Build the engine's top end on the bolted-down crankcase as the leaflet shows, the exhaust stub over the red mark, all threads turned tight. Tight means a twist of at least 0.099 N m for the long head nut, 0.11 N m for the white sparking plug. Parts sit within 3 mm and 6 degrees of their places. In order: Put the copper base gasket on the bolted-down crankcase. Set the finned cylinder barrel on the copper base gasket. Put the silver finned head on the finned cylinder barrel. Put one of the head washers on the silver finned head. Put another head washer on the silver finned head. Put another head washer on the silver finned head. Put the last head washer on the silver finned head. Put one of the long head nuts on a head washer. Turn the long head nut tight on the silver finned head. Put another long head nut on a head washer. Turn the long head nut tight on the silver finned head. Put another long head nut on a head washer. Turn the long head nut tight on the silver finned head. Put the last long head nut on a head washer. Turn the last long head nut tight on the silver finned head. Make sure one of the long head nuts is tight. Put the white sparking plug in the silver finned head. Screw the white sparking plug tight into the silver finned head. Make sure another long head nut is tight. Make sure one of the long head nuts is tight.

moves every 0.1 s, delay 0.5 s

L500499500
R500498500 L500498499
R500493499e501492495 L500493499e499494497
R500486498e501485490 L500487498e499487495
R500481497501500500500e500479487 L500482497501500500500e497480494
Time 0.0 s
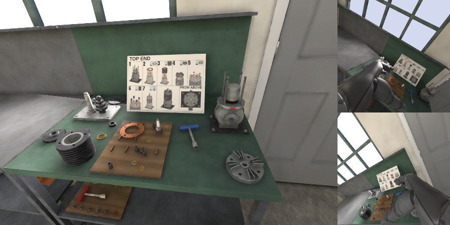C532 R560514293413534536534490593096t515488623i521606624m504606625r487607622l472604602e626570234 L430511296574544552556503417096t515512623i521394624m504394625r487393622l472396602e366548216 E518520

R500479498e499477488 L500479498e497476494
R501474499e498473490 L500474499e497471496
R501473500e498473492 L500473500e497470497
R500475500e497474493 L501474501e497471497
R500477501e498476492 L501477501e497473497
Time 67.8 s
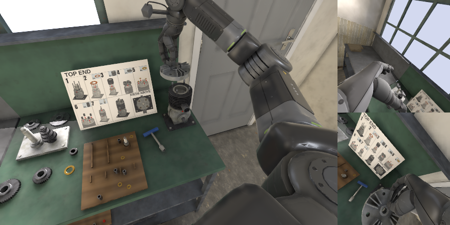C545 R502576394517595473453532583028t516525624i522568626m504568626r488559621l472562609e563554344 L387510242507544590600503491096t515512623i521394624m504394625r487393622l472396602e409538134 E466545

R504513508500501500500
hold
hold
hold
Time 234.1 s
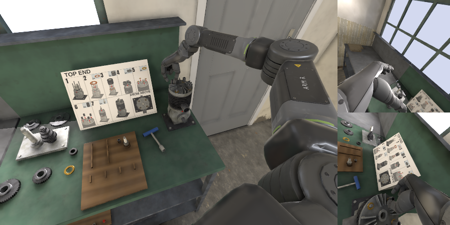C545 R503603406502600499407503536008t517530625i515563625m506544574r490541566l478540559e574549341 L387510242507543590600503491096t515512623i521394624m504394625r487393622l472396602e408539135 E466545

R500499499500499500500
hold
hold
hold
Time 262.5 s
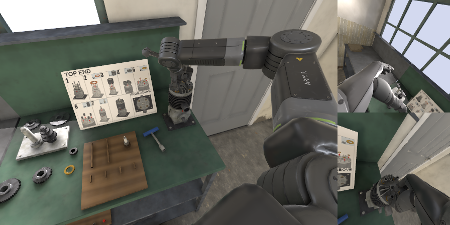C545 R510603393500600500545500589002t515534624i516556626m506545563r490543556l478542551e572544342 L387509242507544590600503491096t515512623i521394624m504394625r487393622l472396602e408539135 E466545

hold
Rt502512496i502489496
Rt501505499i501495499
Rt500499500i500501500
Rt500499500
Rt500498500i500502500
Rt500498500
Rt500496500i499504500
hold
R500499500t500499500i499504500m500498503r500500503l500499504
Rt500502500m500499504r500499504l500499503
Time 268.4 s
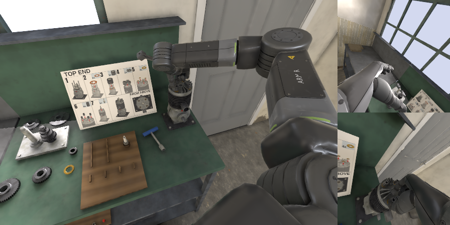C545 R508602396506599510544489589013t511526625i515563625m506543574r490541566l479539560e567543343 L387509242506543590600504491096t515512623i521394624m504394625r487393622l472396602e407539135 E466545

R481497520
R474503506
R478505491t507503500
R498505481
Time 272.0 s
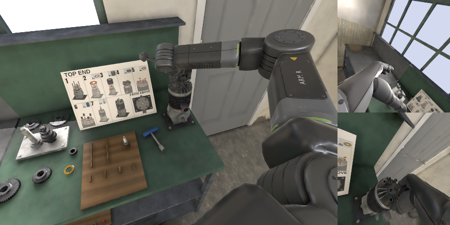C545 R508603396506599510544489589013t509525625i515563625m506543574r490541566l479539560e569544343 L387509242506543590600504491096t515512623i521394624m504394625r487393622l472396602e407539135 E466545

R498495520
R479498518i500499500e476497508
R474502503e477496507
R481504488i500501500
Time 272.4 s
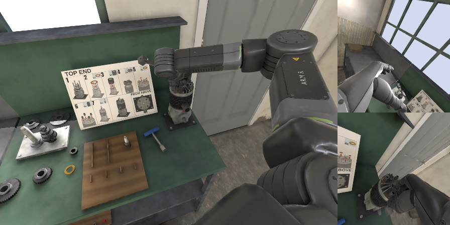C546 R511604389506599510544488589011t516530625i515568626m506544574r490541566l479539560e572544341 L387509242507544590600503491096t515512623i521394624m504394625r487393622l472396602e409539134 E466545

R503505480t504504499
R521502482t501501500
R526499499
R520496512t499500500i499493499
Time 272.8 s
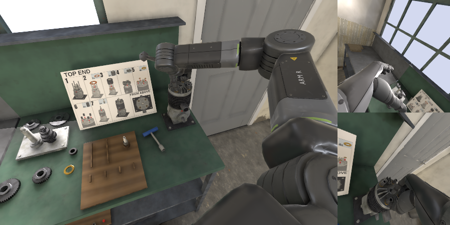C545 R508603396506599510544489589013t510525625i515563626m506543574r490541566l479539560e569544343 L387509242506543590600504491096t515512623i521394624m504394625r487393622l472396602e407539135 E466545

R498494520
R480498518i499500500e476497508
R475502503i500501500e477496507
R481504488t508503500
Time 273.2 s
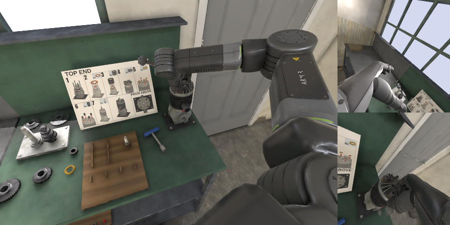C545 R510604390506599511544488589011t516530625i516569627m506544574r490541566l479539560e572544341 L387510242507544590600503491096t515512623i521394624m504394625r487393622l472396602e409539134 E466545

R502505481t505504500
R520502483t501501500
R526499499
R519496512i500493499
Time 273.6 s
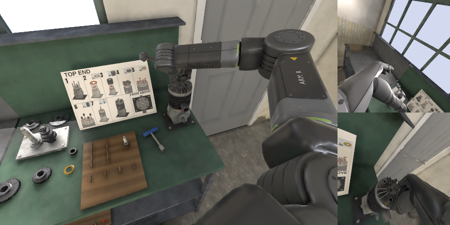C545 R510603395506599510544489589011t508527625i515563626m506543574r490541566l479539560e569544343 L387509242506543590600504491096t515512623i521394624m504394625r487393622l472396602e407539135 E466545

R499495520
R480498518i500500499
R475502503i500501500e478498507
R481504488e489496503
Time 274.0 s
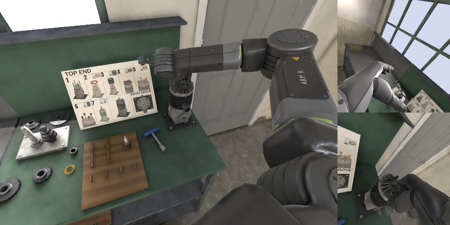C545 R511604389506599510544488589011t516530625i515568626m506544574r490541566l479539560e571544341 L387509242507544590600503491096t515512623i521394624m504394625r487393622l472396602e409539134 E466545

R502505481t504504499
R520502483t501501500
R525499498
R520496512i499494498
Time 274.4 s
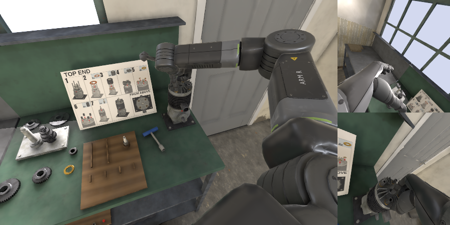C545 R508603396506599510544489589013t509525625i516562625m506544574r490541566l479539560e569544343 L387509242506543590600504491096t515512623i521394624m504394625r487393622l472396602e407539135 E466545

R498495521
R480498518i499500500
R475502502
R480504488t509504500i500501501
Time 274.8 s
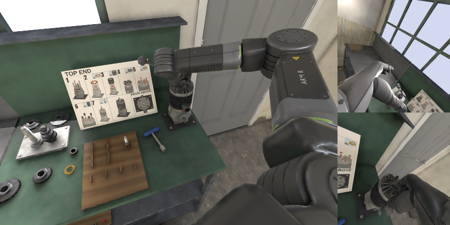C545 R511604389506599511544488589011t516530625i516568626m506544574r490541566l479539560e571543341 L387510242507544590600503491096t515512623i521394624m504394625r487393622l472396602e409539134 E466545

R501505481e506499498
R520502482
R526499498t499500500i500498499
R519496512i499493498
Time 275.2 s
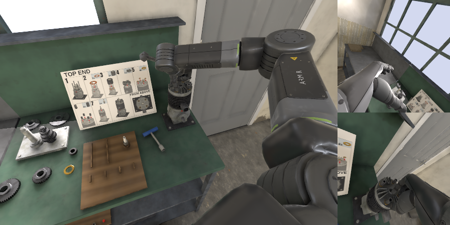C545 R508603396506599510544489589013t509525625i515563625m506544574r490541566l479539560e569544343 L387509242506543590600504491096t515512623i521394624m504394625r487393622l472396602e407539135 E466545

R498495521
R480498518
R473502502i500501500
R477504487t509503500e486498504
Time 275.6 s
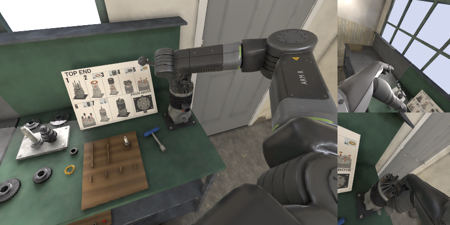C545 R510604390506599511544488589011t516530625i515570627m506544574r490541566l479539560e572544341 L387510242507544590600503491096t515512623i521394624m504394625r487393622l472396602e409539134 E466545

R500505477t505504499e506499498
R523502478t501501499e524499492
R531498498
R531496517t499499500
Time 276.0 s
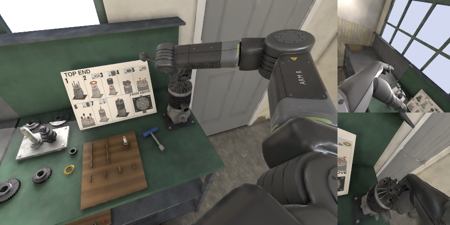C545 R508603396506599510544489589013t508526625i515563625m506544574r490541566l479539560e569544343 L387509242506543590600504491096t515512623i521394624m504394625r487393622l472396602e407539135 E466545

R515496525i496500500
R492498521i497502500
R476502503t500506499
R478505484t504511499
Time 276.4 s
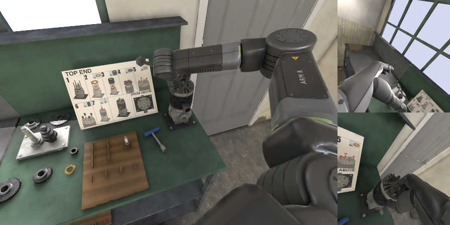C546 R509604388504599512542488590009t516530624i519566626m506544574r490541566l479539560e572543341 L387510242507544590600503491096t515512623i521394624m504394625r487393622l472396602e410539134 E466545

R498505475e506500498
R519502478t501502500e524498492
R530498498t500499500i500498500
R531496515
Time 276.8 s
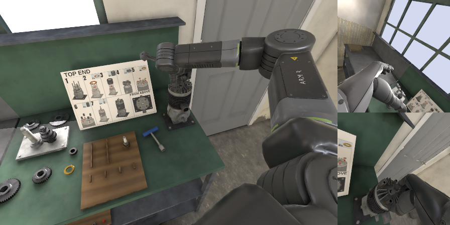C545 R508603397505599510544489589017t511522625i515563625m506544574r490541566l479539560e568544343 L387509242506543590600504491096t515512623i521394624m504394625r487393622l472396602e407539136 E466545

R510496523i498493499
R484497524i499500500
R479500512497497501500
R488499500495493503500t509503500i500501500
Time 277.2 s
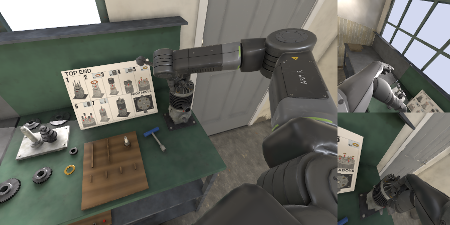C546 R509604388505599512543488590010t515531624i518569626m506544574r490541566l479539560e572543341 L387510242507544590600503491096t515512623i521394624m504394625r487393622l472396602e410539134 E466545

R495499492493492504500t515504501
R498498489493491504500t517504501
R500498492496489502500t515505500
R502499497498487501500t503502500e514498494
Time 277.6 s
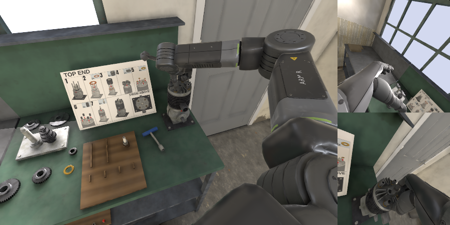C545 R509603398506599509544489589011t504527624i515562625m506543574r490541566l479539560e568544343 L387509242506543590600504491096t515512623i521394624m504394625r487393622l472396602e407539136 E466545

R501499500500485501500t496499500
R500499501500485500500
R500500500500490500500t496499500
hold
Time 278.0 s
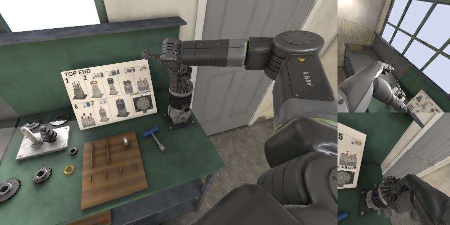C545 R510603393501600500533499594008t518530625i515563625m506544574r490541566l479539560e574544341 L387509242507544590600503491096t515512623i521394624m504394625r487393622l472396602e408539135 E466545

hold
hold
R500500501
hold
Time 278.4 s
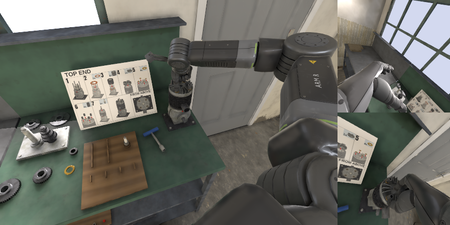C545 R510603393501600500514500599008t516530624i515563625m506544574r490541566l479539560e579544339 L387510242507543590600503491096t515512623i521394624m504394625r487393622l472396602e408539135 E466545

R500501501
R499501501
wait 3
R500504500t500501500i500499500
R500507500t501511497i502490497m500500499r500500498l500500499
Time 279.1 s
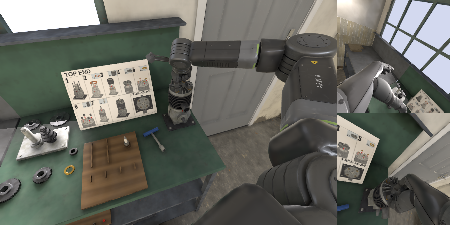C545 R510603393500600500512500599008t515530624i515563625m506544574r490541566l479539560e580545338 L387510242507544590600503491096t515512623i521394624m504394625r487393622l472396602e408539135 E466545

R500506501t500502500i500499500m500500501r500500499l500501500
Rt501508498i501493498m499500500l500500499
Rt502519493i503481493m500500497r500500498l500500498
Rt503529486i505472486r500500497
Rt502526488i504475488m500500497l501500497
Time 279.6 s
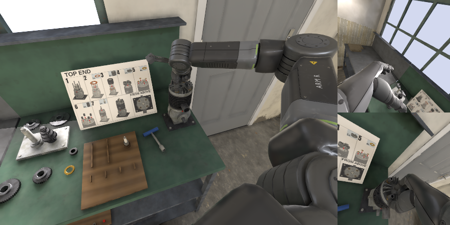C545 R510604393501600500512500599007t515531624i516562625m506543574r490541566l479539560e580545338 L387510242507544590600503491096t515512623i521394624m504394625r487393622l472396602e408539135 E466545

Rt502523490i504478490m500500497r500500497
Rt502525489i504475488m500500497r500500497l501501498
Rt504535482i508466481m500500497l500500498
R500500501500501500500t504536480i508465479m500500497r500500497l500500498
